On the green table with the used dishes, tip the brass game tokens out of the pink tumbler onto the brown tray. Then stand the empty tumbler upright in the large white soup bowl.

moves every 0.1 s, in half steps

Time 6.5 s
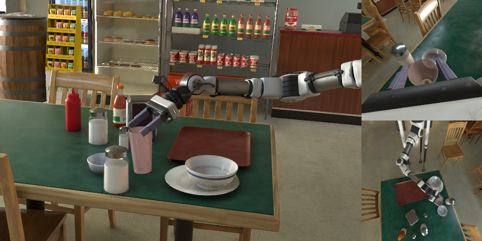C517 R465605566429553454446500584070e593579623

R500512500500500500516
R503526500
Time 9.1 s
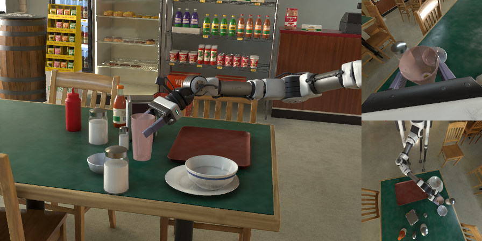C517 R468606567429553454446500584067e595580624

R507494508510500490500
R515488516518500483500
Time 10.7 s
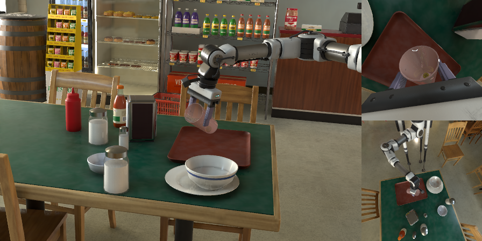C517 R516613619486598513430481569067e609546640

R568552576530490477500e520498510
R563550570530490477500
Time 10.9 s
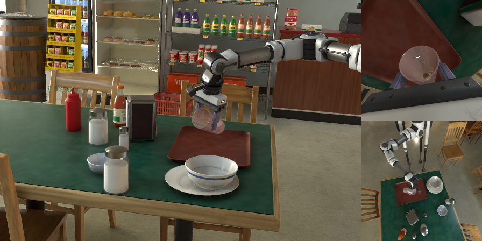C517 R523619627493597523426480564067e611546641

R556548565531490478500
R549542557531490478500
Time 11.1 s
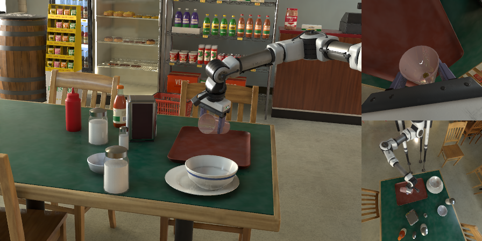C517 R528624634500594534422479559067e612545642

R541534549530492480500
R529522534529494482500
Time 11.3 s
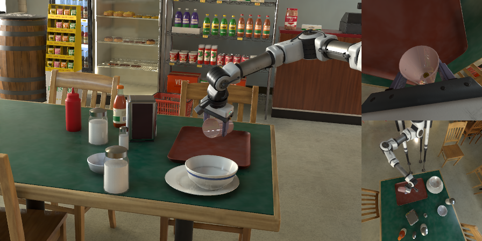C517 R532627639505590543419479554067e611544641

R522512524526496485500
R513504512521496488500
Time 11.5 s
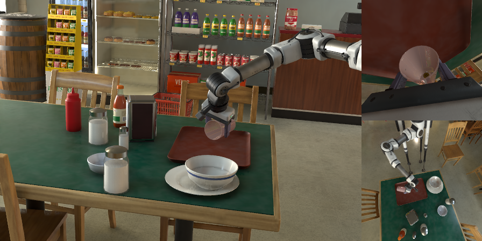C517 R534628641509585552417478551067e608543640

R508500509516498489500
R503498502514498491500
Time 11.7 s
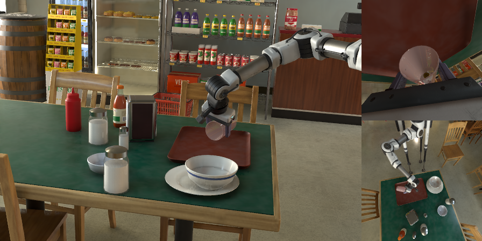C517 R535628642512582556416478549067e606543639

R500498500514500491500
R500496497514500491500
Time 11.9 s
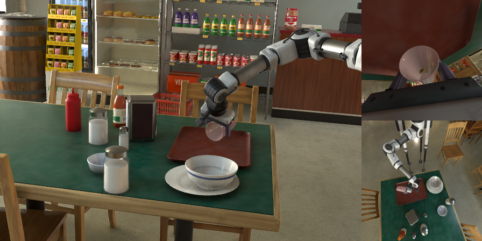C517 R535628642514579560415478548067e603542637

R498494499514500491500
R498494496513500492500
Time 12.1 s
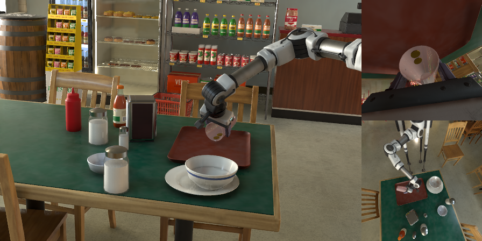C517 R535627642516575564414479547067e601542636

R496492495513500492500
R498494496513500492500
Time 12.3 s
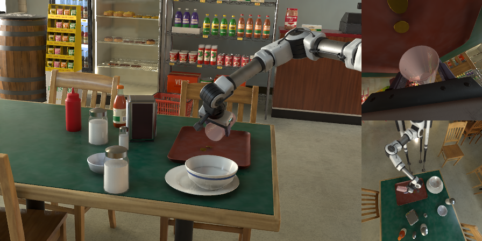C517 R535627641518571568414479546067e598542634

R498494496515500494500
R498494496513500492500
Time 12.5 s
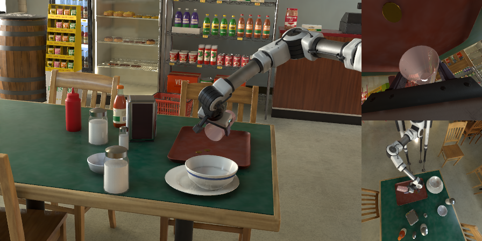C517 R534626641520567571413478545067e595542633

R498494496514500491500
R498496496513500492500
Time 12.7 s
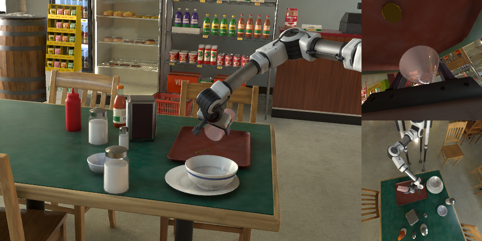C517 R534626640522563575412479544067e593543631

R498498496509500494500
R500498500505500496500
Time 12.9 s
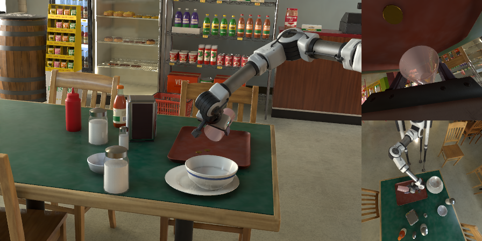C517 R534626640523560576412480543067e591543629

R500498500
hold
hold
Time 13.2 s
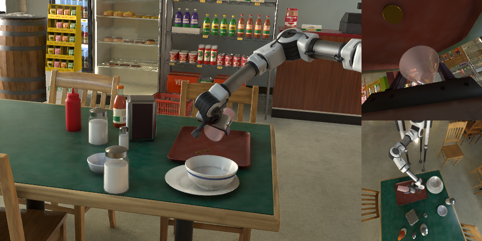C517 R534626640523560577412480543067e590543629

R498492499495500504500
R498484496490500507500
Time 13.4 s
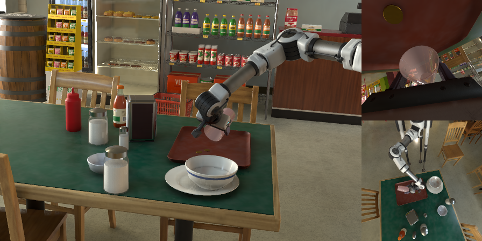C517 R534625640523561576412479543067e591543629

R498472489479500512500
R497464478472500514500e549478532
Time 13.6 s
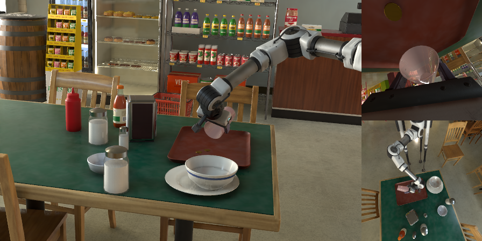C517 R534623639520567571413479544067e594540632

R494458468468500519500e553480533
R494460458467500517500e550480527
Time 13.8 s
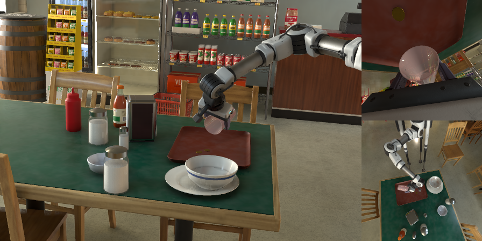C517 R533618636515576563414478547067e600538635

R493462447467500517500
R491464438466500519500
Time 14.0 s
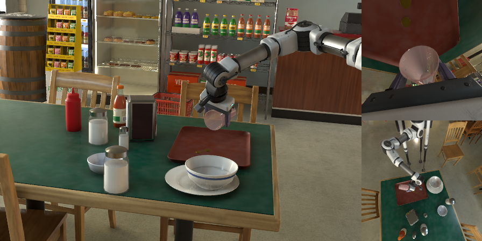C517 R532614630510584553416479549067e604536637

R491466433467500520500
R490470427467498517500
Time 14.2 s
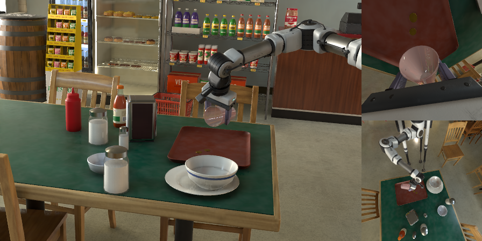C517 R531610623504591542417479552067e608536639

R489472419467498517500
R488472416466500519500
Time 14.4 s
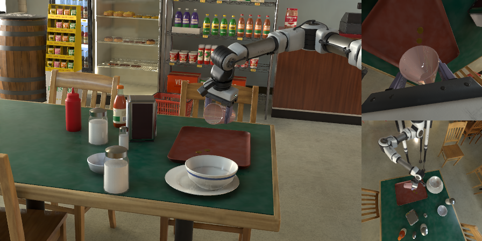C517 R530607615497595531418480554067e610537640

R489474412466500519500
R489476409466500519500e516530509
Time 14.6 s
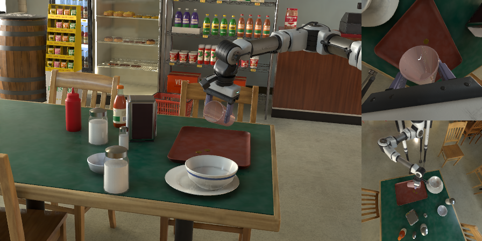C517 R529604606490598519420481556067e612539641

R488478406467500517500e508540506
R487480408467500517500e506540505
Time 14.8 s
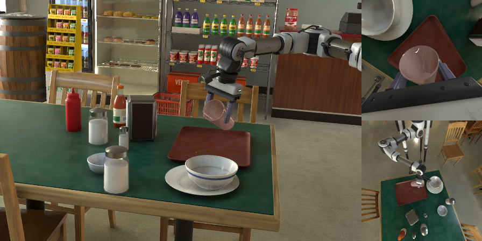C517 R528602596484598507421483559067e613543642

R487482408466500519500
R487482408467500520500
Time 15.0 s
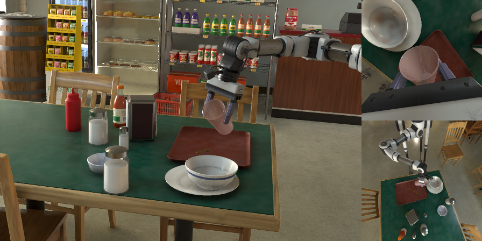C517 R526600586477597495422485561067e614547642

R489484409467498520500
R489488412466498519500
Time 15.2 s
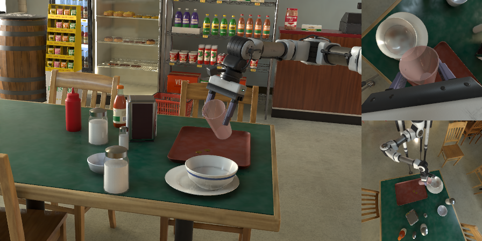C517 R525598576470594483423486562067e614551642

R490488417466500519500
R490490420466500519500
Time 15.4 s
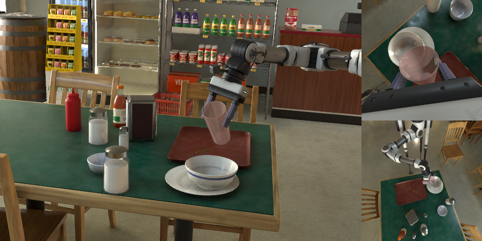C517 R524597567464589471423489563067e614557642

R491492426467500517500
R491494433467500517500
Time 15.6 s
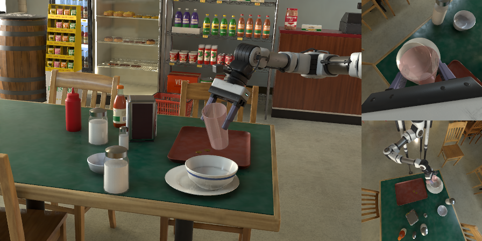C517 R523596559458582461424492565067e615563641

R492498441467498520500
R494506448467498520500
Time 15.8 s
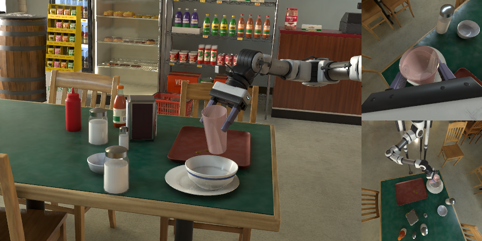C517 R522596553453574451424494565067e617571640

R495528456466500519500
R495550466467500517500
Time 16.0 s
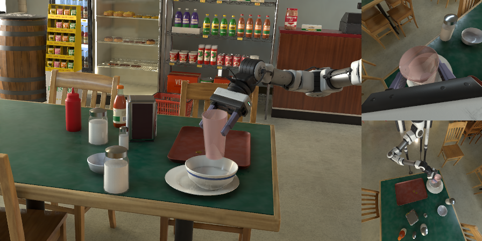C517 R522598548448564443424497565067e621580637

R496566479478500513500
R497570490487500508500e536564472
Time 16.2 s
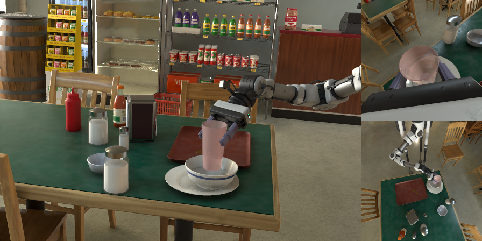C517 R521605545445555437424499566067e626590634

R500556497e524542481
R502538501
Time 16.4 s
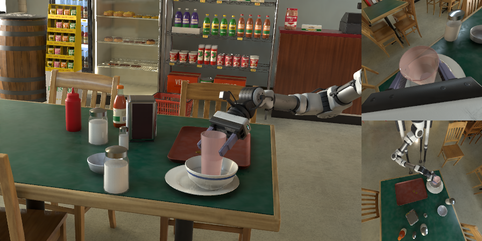C517 R521612545444552436424500566067e629595632

R502518501
hold
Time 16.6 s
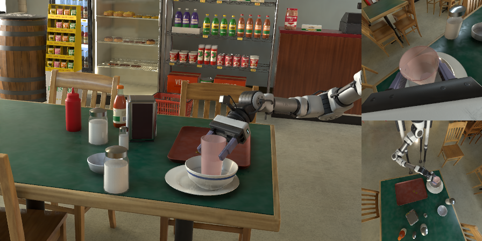C517 R521614545444553436424500566067e630596631

hold
R500500500
hold
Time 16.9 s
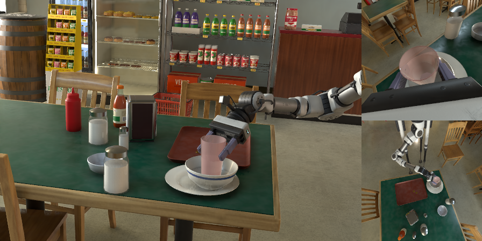C517 R521614545444553436424500566067e629596631

R500504500
R500510500
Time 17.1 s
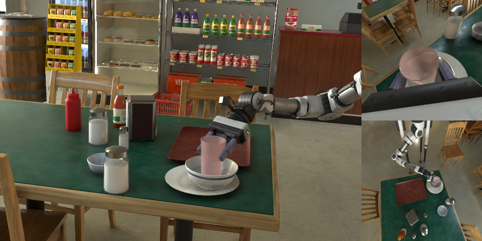C517 R521615545444553436424500565067e629596631

R500512500
R500510500
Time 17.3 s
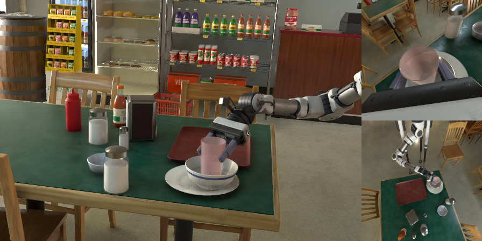C517 R521615545444553436424500566067e630596631

R500500500
hold
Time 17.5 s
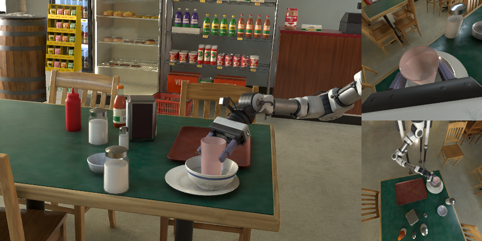C517 R521615545444553436424500566067e630596631

hold
hold
hold
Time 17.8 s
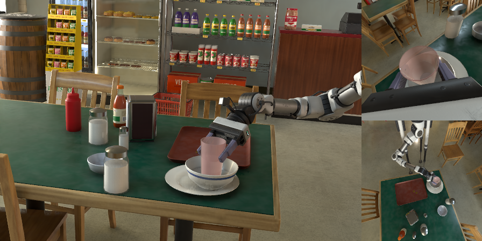C517 R521615545444553436424500566067e630596631

hold
R500500500500500500525
hold
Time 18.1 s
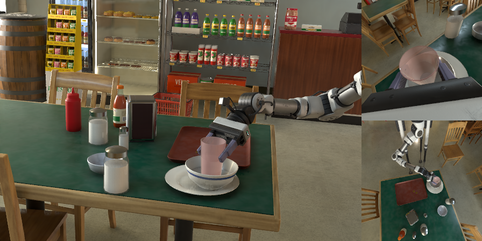C517 R521615545444553436424500566068e630596631

hold
hold
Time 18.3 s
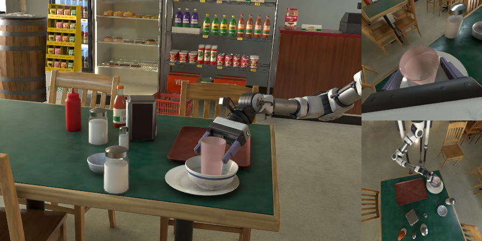C517 R521615545444553436424500566092e630596631

hold
hold
R502496504
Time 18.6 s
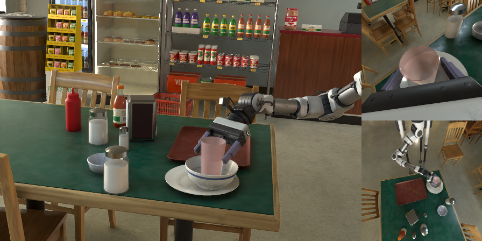C517 R521615545444553436424500566092e630596631

R507488508
R514472515
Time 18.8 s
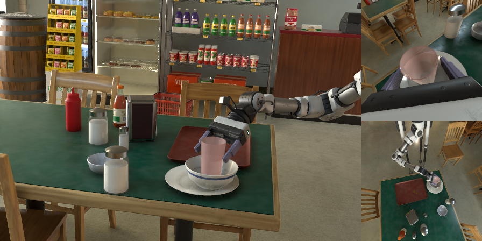C517 R522614546444553436425500566092e630596631

R525450526
R532436537
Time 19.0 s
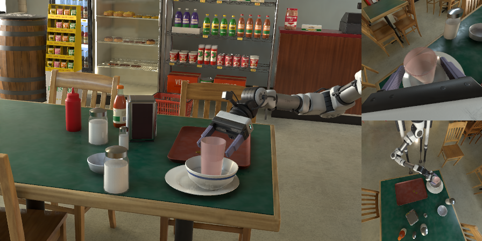C517 R524609548444553436425500566092e633593633

R534430541
R531436536
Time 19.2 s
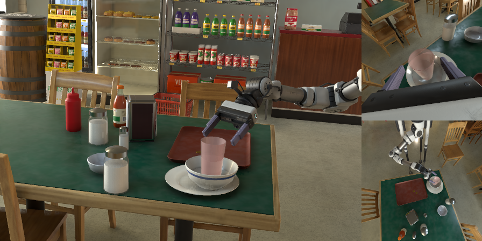C517 R528602552444553436425500566092e636589636

R522454524
R514474515
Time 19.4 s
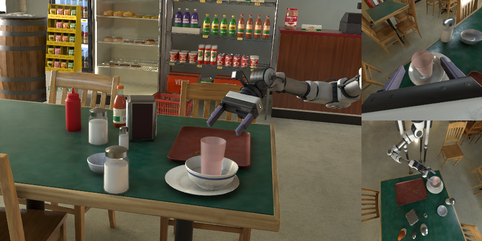C517 R530597555444553436425500566092e639586638

R505488506
hold
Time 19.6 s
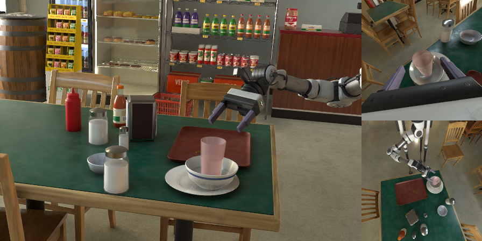C517 R531595556444553436425500566092e640586638

hold
hold
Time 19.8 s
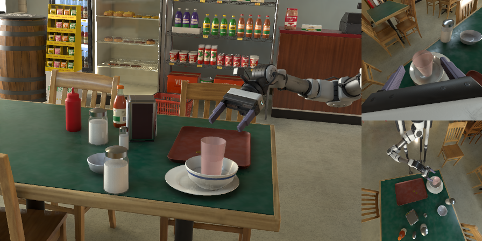C517 R531595556444553436425500566092e640586639

hold
hold
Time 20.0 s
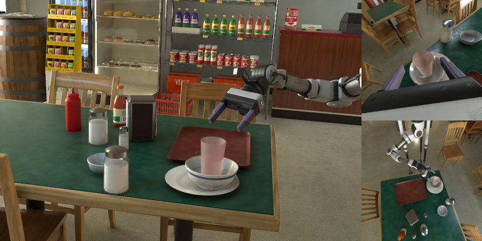C517 R531595556444553436424500566092e640586638

hold
hold
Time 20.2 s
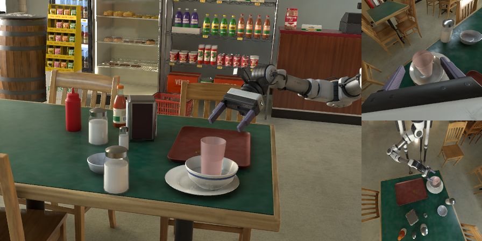C517 R531595556444553436424500566092e640586638

hold
hold
